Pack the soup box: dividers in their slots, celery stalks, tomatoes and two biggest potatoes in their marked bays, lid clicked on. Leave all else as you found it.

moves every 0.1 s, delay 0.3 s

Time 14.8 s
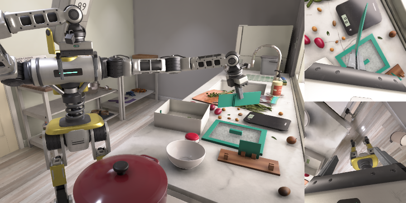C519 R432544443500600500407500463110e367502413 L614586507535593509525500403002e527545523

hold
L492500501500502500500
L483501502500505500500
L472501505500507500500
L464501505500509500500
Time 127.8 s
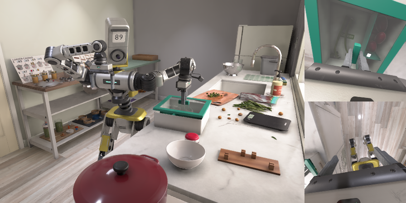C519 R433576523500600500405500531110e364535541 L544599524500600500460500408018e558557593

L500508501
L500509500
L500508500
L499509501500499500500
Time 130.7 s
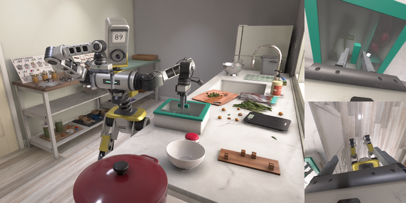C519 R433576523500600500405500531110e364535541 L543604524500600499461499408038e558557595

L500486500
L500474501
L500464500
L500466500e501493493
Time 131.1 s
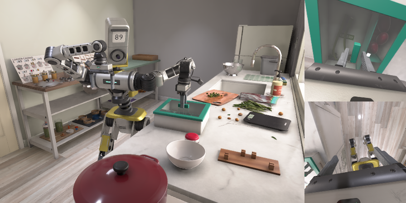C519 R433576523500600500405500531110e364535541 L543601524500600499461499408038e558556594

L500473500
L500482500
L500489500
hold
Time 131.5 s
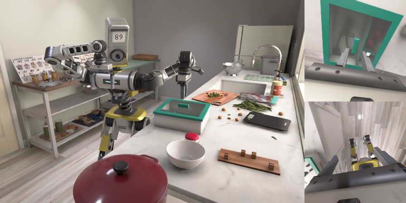C519 R433576523500600500405500531110e364535540 L543587524500600499461499408038e558553592

L500499500
hold
hold
hold
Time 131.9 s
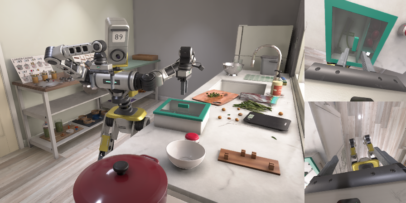C519 R433576523500600500405500531110e364535540 L543584524500600499461499408038e558552591

hold
hold
hold
hold
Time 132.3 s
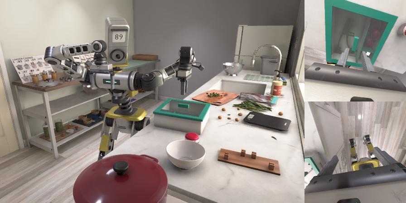C519 R433576523500600500405500531110e364535540 L543584524500600499461499408038e558552591

hold
hold
hold
hold
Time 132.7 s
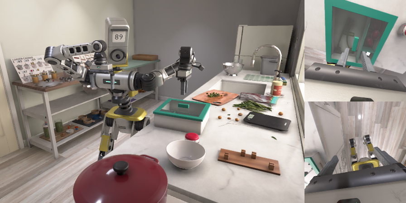C519 R433576523500600500405500531110e364535540 L543584524500600499461499408038e558552591

done
